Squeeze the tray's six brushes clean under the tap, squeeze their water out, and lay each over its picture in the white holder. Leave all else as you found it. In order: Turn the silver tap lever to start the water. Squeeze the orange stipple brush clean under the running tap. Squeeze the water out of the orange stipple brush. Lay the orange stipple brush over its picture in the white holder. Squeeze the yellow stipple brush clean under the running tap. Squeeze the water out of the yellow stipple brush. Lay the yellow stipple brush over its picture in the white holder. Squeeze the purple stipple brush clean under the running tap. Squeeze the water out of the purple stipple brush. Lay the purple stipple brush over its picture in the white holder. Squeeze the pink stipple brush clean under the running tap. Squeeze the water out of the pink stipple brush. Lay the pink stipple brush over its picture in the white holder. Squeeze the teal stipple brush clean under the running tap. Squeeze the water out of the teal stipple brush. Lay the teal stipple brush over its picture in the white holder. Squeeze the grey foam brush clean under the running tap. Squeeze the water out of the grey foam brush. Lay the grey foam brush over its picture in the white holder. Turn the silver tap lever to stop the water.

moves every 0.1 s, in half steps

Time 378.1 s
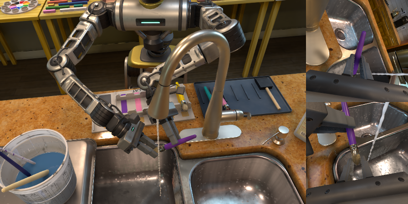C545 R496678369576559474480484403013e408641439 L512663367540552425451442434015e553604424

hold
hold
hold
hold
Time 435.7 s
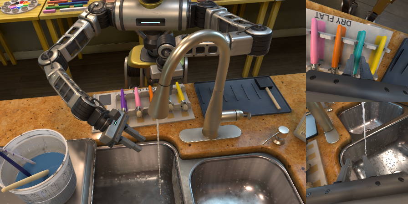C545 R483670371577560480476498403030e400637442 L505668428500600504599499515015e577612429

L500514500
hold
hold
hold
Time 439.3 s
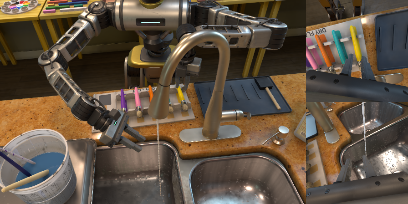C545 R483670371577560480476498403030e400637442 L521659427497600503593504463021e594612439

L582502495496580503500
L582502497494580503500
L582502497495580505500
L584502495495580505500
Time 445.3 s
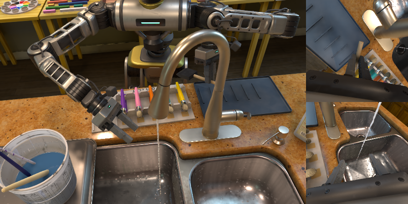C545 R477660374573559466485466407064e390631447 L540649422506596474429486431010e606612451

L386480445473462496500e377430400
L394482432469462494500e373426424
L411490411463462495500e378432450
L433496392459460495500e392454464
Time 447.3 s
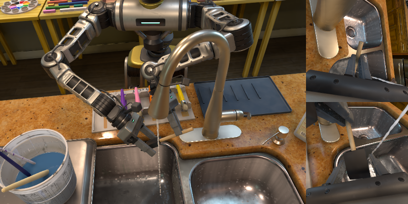C545 R495674371573559466485466407064e403638440 L514660373539567437472443422010e560604425

R500500502498500500460
R500500500500500500468
hold
R502502498 L499502496
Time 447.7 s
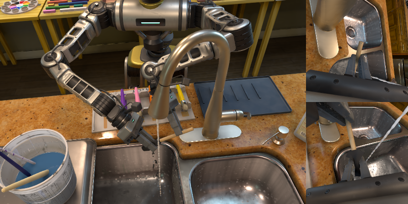C545 R495674371573559466485465407015e402638440 L514660373540567437472443422010e560604425

R506518483 L506518481
R514536466 L512538466
R518554451 L516556451
R519558443 L517560445
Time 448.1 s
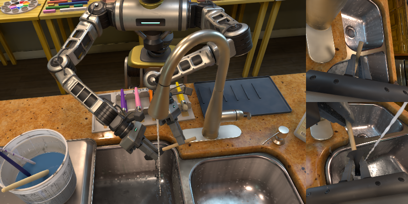C545 R497681365573559466485466407014e410642438 L516667367540567437472443422010e560608424

R516552451 L516552451
R513538464500500500540 L511538464
R507520481 L504518483
hold
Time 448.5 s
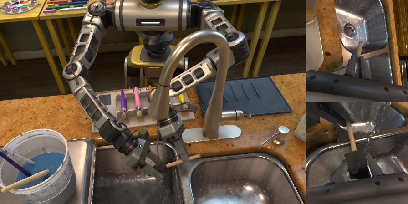C545 R500690357573559467485466407054e422647436 L519675359539567437472443422010e559614423

L500500500
R498500500498502500460
R498500500500502500460
R498500500500500500490
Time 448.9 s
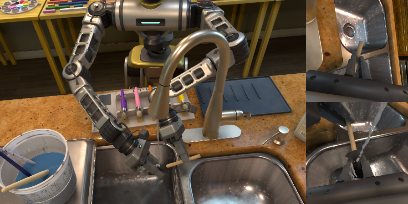C545 R499690357573559465484466407017e421647436 L519675359540567437472443422010e559614423

R500498500500500500494
R502500500
hold
R502500500500498500540
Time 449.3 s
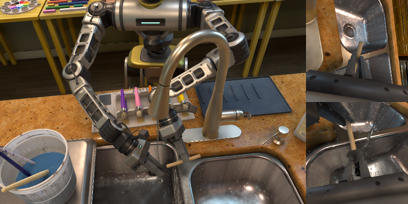C545 R499690357573559465484466407014e421647436 L519675359540567437472443422010e559614423

hold
R500500500500500500500
hold
hold
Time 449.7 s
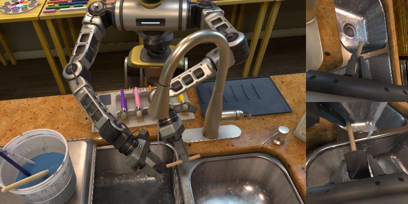C545 R500690357573559466485466407054e421647436 L519675359539567437472443422010e559614423

hold
R500500500500500500460
R500500500500500500460
R500500500500500500460
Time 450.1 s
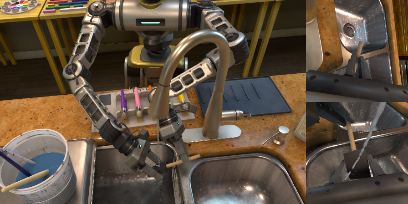C545 R500690357573559466485466407054e421647436 L519675359539567437472443422010e559614423

hold
hold
hold
R500500500500500500490
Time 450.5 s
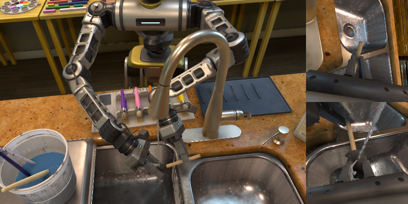C545 R499690357573559466485466407017e421647436 L519675359540567437472443422010e559614423

R500500500500500500494
hold
hold
hold
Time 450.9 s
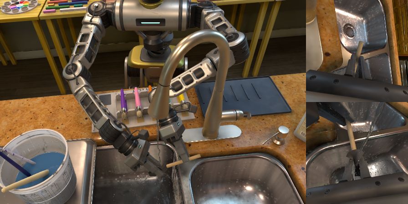C545 R499690357573559466485466407014e421647436 L519675359540567437472443422010e559614423

hold
R502498500500500500540
hold
hold
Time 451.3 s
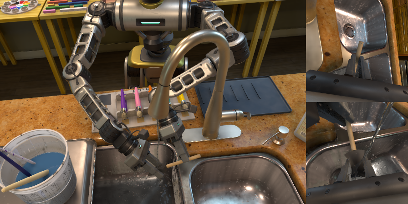C545 R500690357573559466485466407044e421647436 L519675359540567437472443422010e559614423

hold
R498502500
hold
R500500500500500500460
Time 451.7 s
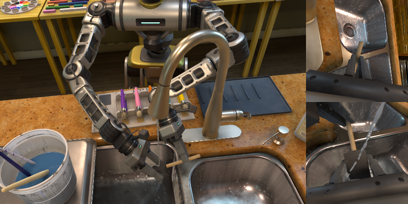C545 R500690357573559466485466407054e421647436 L519675359539567437472443422010e559614423

R500500500500500500460
R500500500500500500460
hold
hold
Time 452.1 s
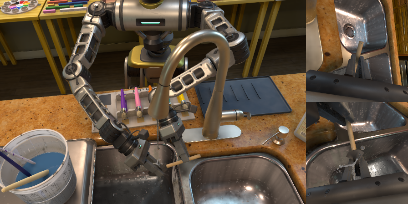C545 R499690357573559466485466407014e421647436 L519675359540567437472443422010e559614423

hold
R500500500500500500540
hold
hold
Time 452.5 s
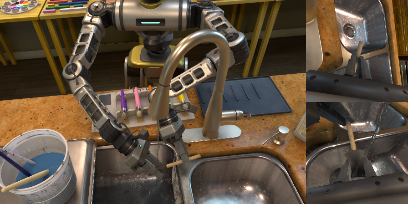C545 R499690357573559466485466407045e421647436 L519675359540567437472443422010e559614423

hold
hold
R500500500
R500500500500500500460
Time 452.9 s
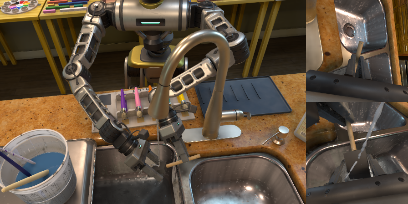C545 R499690357573559466485466407054e421647436 L519675359539567437472443422010e559614423

R500500500500500500460
R500500500500500500460
hold
hold
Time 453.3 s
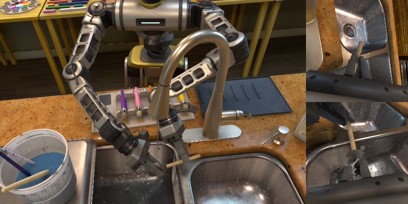C545 R499690357573559466485466407015e421647436 L519675359540567437472443422010e559614423

hold
R502500500500500500539
hold
hold
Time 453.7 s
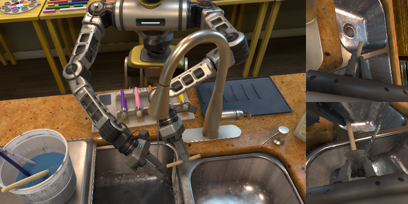C545 R500690357573559466485466407045e421647436 L519675359540567437472443422010e559614423

hold
R498500500
hold
R500500500500500500460
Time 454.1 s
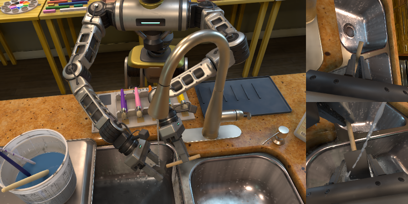C545 R500690357573559466485466407054e421647436 L519675359539567437472443422010e559614423

R500500500500500500460
R500500500500500500460
hold
hold
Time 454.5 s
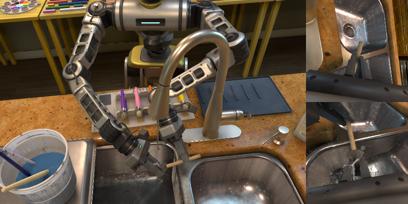C545 R499690357573559466485466407015e421647436 L519675359540567437472443422010e559614423

hold
R500500500500500500539
hold
hold
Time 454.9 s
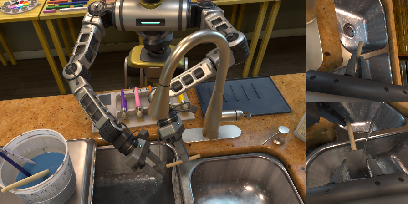C545 R499690357573559466485466407054e421647436 L519675359539567437472443422010e559614423

R500500500
R500500500500500500460
R500500500500500500460
R500500500500500500467
